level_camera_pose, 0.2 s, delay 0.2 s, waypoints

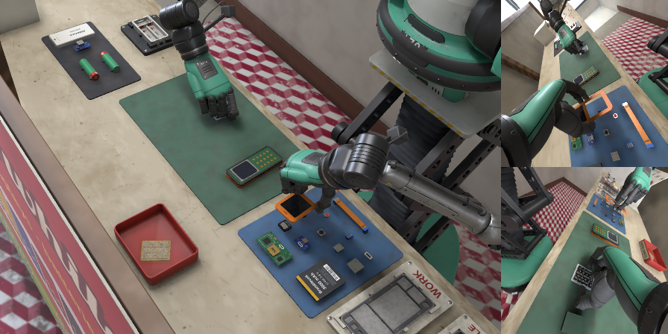R -19 886 944, 11 99 7, 52 0 -85, 26, tips 16 18 106, 16 75 107, 7 43 75, -10 40 66, -22 39 60. L 139 818 660, 0 100 1, 65 1 -76, 45, tips 15 -16 124, 24 -76 125, 6 -76 125, -10 -43 57, -21 -41 52. Base. Camera 886, 4 75 66, 100 -5 0
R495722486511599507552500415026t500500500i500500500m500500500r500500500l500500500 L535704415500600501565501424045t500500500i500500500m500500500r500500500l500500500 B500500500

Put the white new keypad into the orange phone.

R496723485511599507554500416026t501501501 L535704415500600501565501424032t501493499i500504500m500504499
